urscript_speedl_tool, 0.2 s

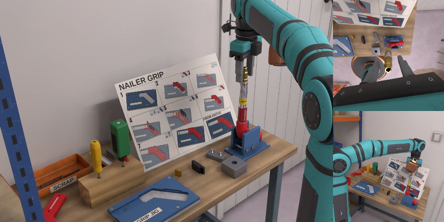R 219 562 1209, 0 100 0, 64 0 77, 50. Base. Camera 1615, -2 49 87, 100 4 0

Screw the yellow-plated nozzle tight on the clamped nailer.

speedl(in_tool([0.004, 0.000, -0.124, 0.00, 0.00, 0.00]), a=5)
rq_move(138)
set_base([0.000, 0.000, 0.00])
